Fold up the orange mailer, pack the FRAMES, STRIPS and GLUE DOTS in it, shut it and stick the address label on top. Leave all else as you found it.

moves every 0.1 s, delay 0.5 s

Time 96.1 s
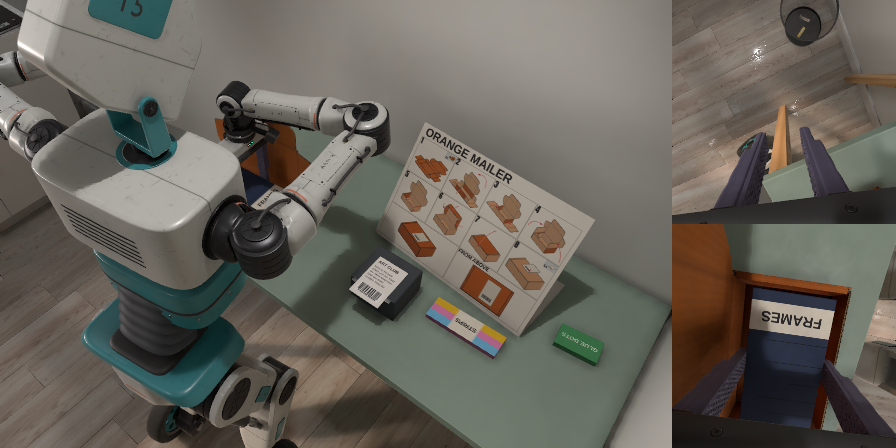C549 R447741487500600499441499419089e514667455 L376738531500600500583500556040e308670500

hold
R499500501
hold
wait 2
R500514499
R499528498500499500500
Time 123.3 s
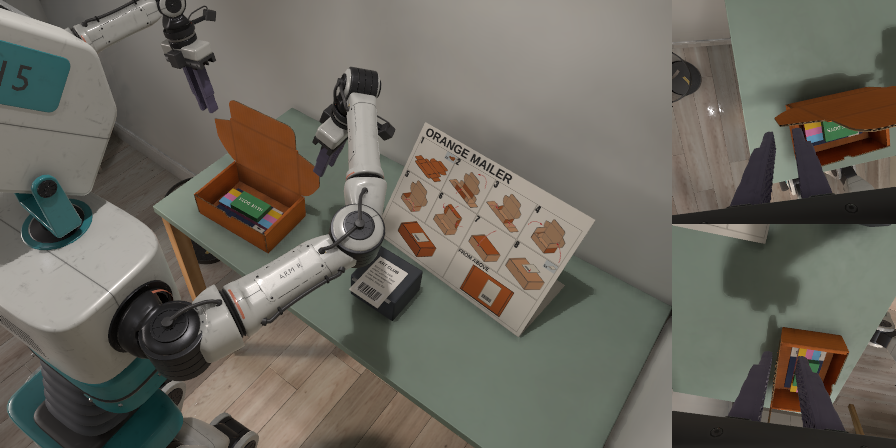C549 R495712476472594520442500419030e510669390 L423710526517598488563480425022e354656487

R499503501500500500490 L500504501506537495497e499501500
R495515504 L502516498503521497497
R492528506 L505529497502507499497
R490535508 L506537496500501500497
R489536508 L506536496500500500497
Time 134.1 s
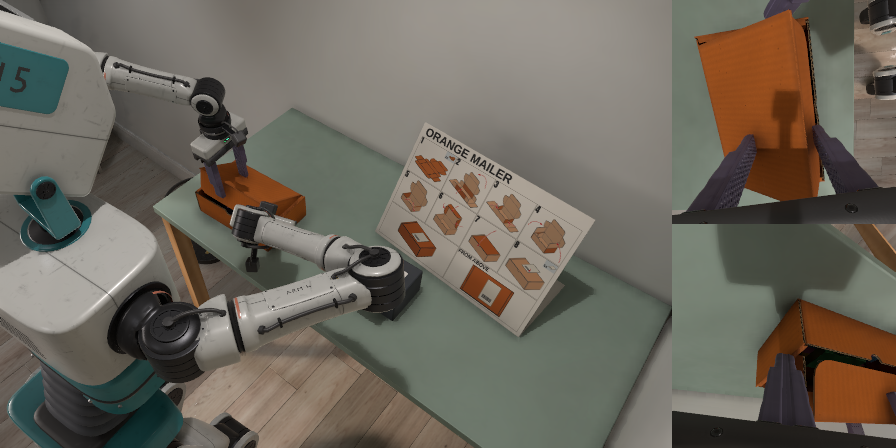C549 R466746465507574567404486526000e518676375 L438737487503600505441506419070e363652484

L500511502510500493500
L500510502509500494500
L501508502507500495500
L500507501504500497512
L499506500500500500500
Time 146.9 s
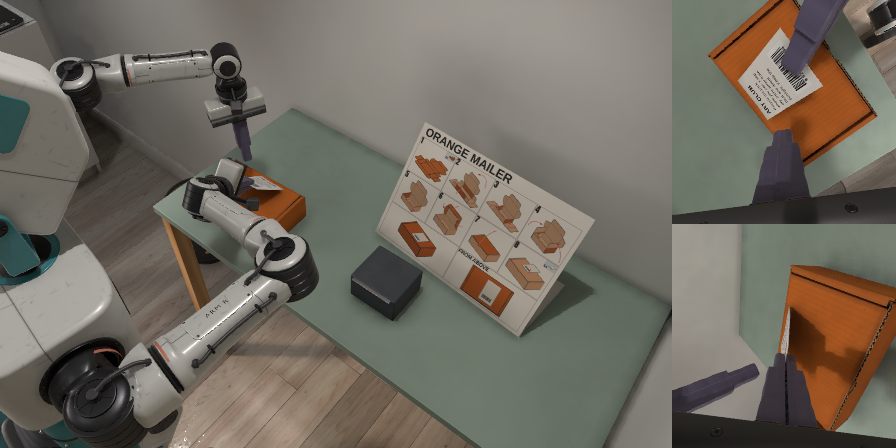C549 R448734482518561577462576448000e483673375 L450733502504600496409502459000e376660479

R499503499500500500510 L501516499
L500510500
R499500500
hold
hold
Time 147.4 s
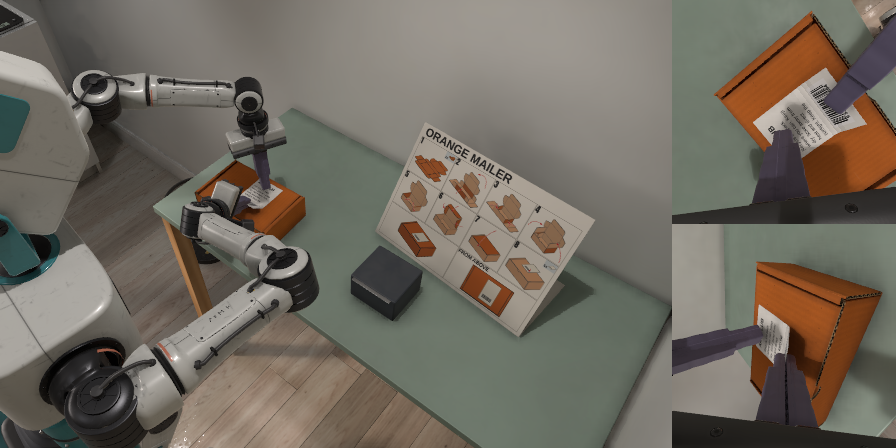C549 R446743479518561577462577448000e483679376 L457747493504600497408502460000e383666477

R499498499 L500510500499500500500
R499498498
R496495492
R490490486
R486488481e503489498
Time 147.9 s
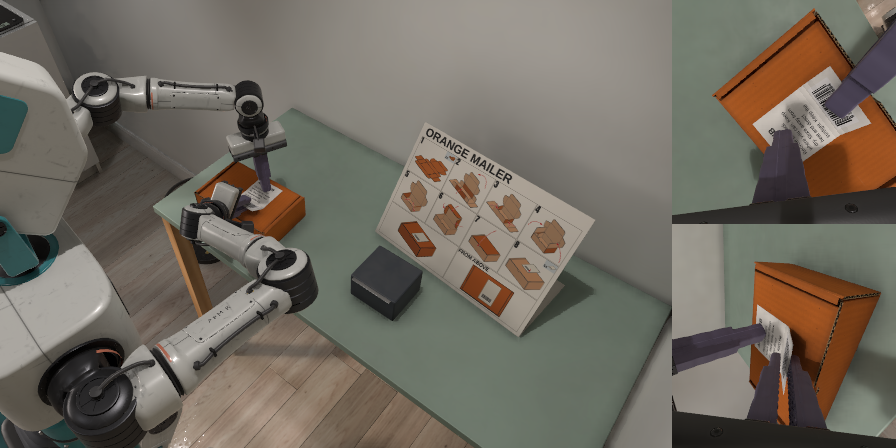C549 R446743479518561577462577448010e483679376 L457747493504600498408503460000e383666477

R489488479499500501540 L499509500
R510492480495499505540 L499503499
R532494483490499510540 L497496496
R545495482487498513540 L489495485
R547493480487498513540 L483497478e478489509
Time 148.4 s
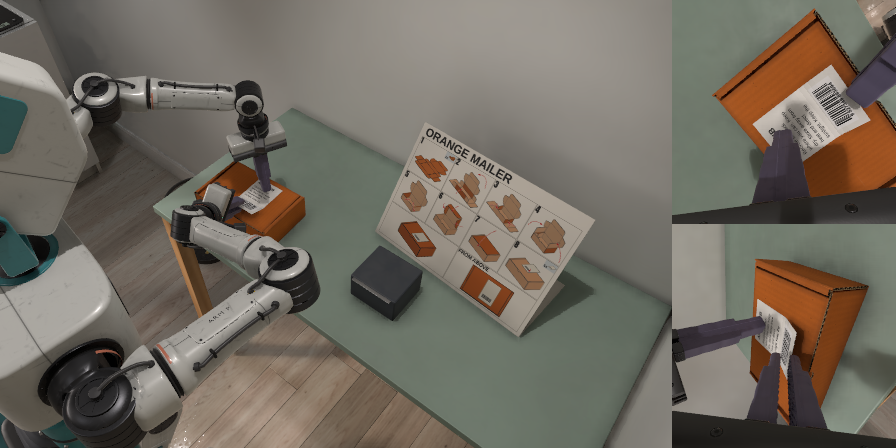C549 R441739472518561577462577449010e484676375 L457747493504600498409503460000e383666477

R548492479487498513522 L486506483e486494506
R548492480487498514500 L494513492
R546493481487498514500 L498512498
R541493482488498512500 L499509499
R533495485490498510500 L499503498
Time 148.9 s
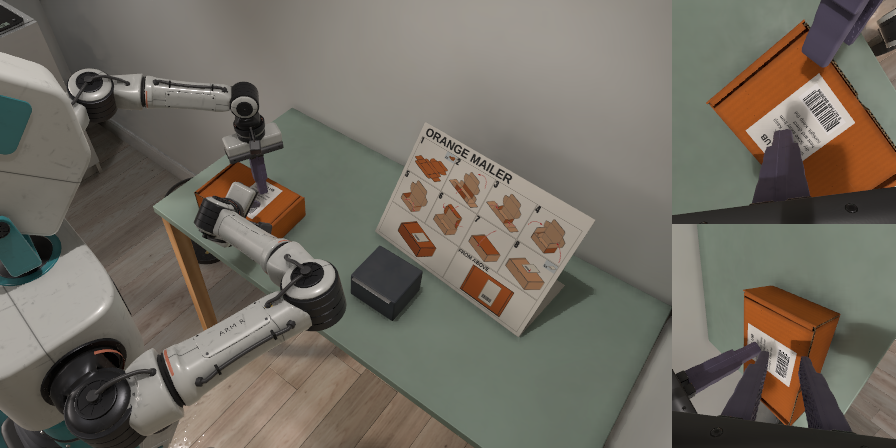C549 R457735461505575566452559436050e496667357 L453746488504600497408503460000e377663479

R525497488493498508500 L497496495
R514498493496499505500 L489495485
L483497477
L487506482e489496503
L494513493e498501501
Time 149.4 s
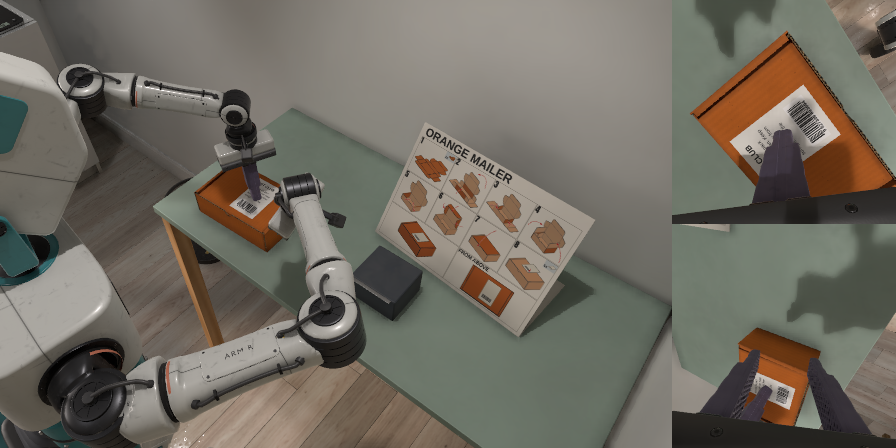C549 R481730451483586547443531424060e501666345 L452747486505600498409503460000e376663480

L499511498
L498507499
L494491502
L486473507499500501540
L473465518500500501540e471484504
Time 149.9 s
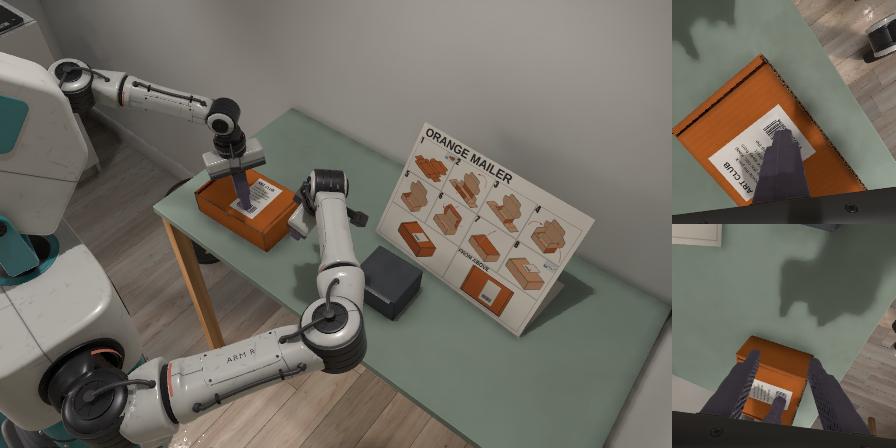C549 R484730449479587544443526422060e502667345 L446747478505600498409503460000e370661482

L459473527501500502540e461487505
L452481531501500502540e455494505
L451485532500500502540e455498503
L452487531500500502522e459500501
L455488529501500502500e463501499
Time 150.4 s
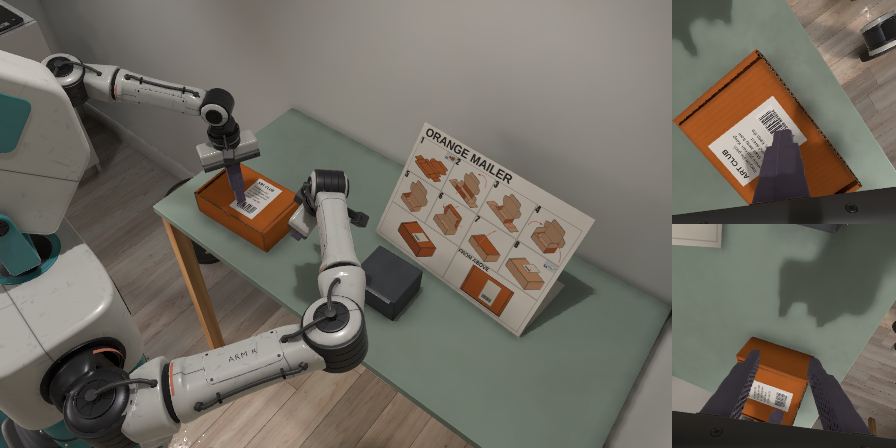C549 R484730449479587544443526422060e502667345 L439738482504600498408503460000e363657483

L462491524501500502500
L471493518501500502500
L485496511
hold
L500500500
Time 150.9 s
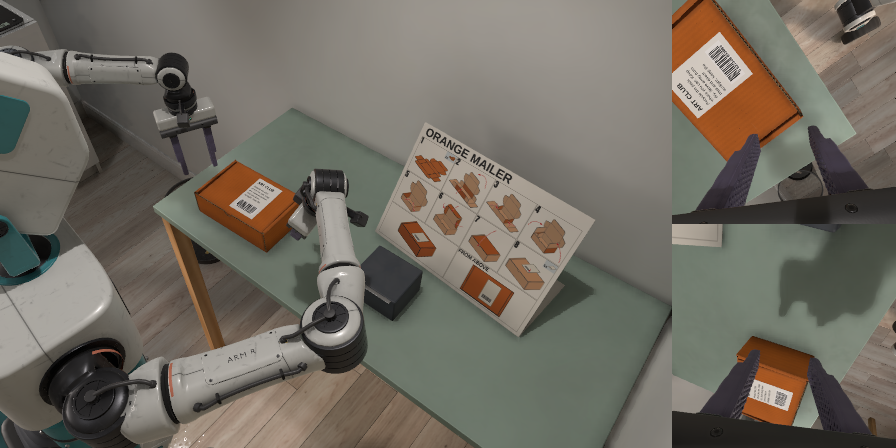C549 R484730450479587544443526422060e502667345 L413729499502600499408501460060e339655484

hold
hold
hold
hold
hold
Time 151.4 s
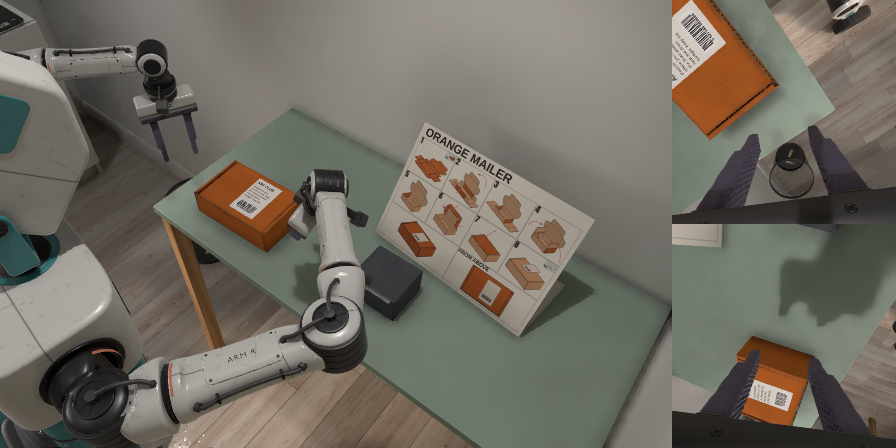C549 R484730450479587544443526422060e502667345 L406728504500600500408500460060e333656484

hold
hold
hold
hold
hold
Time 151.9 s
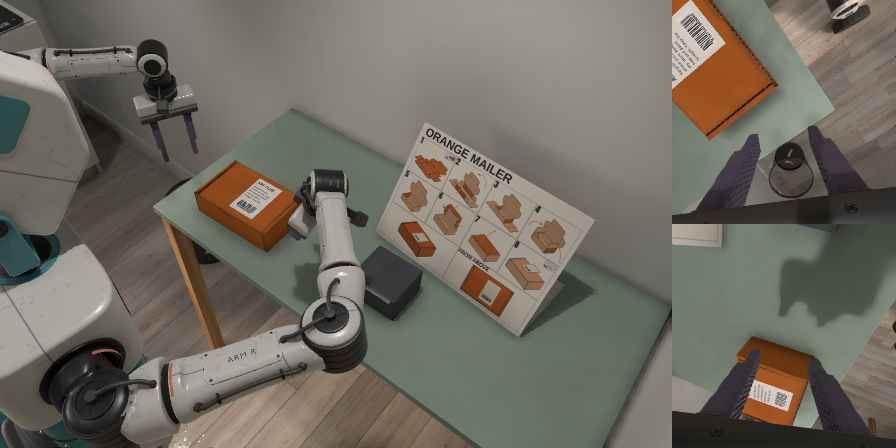C549 R484730450479587544443526422060e502667345 L405727504500600500408500460060e333656484

hold
hold
hold
hold
hold
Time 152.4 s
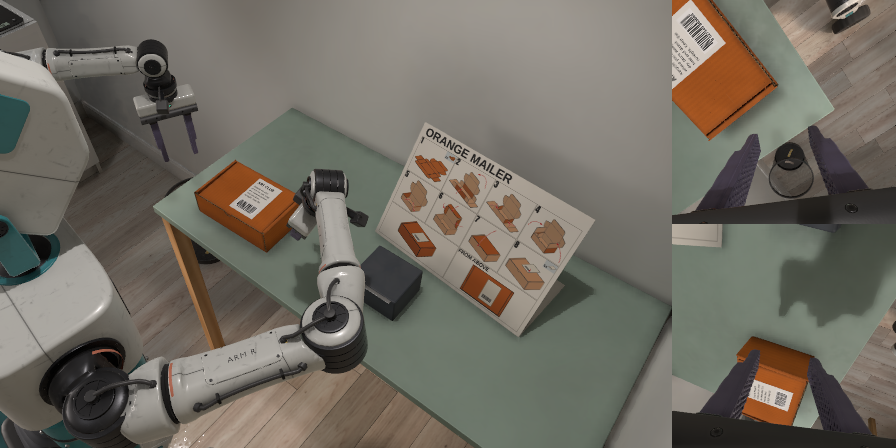C549 R484730450479587544443526422060e502667345 L405727504500600500408500460060e333656484

done
